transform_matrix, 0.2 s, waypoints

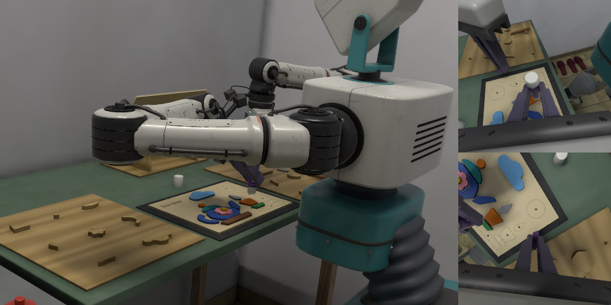R 407 -138 63, 1 -1 -100, 74 -68 1, 12. L 331 -28 80, -10 -72 -68, -99 14 0, 23. Camera -374 1050 469, 57 -78 -25, -79 -60 9
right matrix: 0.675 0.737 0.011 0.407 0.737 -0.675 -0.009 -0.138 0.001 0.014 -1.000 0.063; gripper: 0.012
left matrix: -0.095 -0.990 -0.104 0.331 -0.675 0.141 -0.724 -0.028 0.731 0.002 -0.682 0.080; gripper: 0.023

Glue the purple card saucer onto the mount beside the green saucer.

right matrix: 0.066 0.998 -0.004 0.322 0.998 -0.066 -0.003 -0.100 -0.004 -0.004 -1.000 0.049; gripper: 0.009
left matrix: -0.097 -0.990 -0.100 0.331 -0.676 0.139 -0.724 -0.029 0.730 -0.003 -0.683 0.081; gripper: 0.000
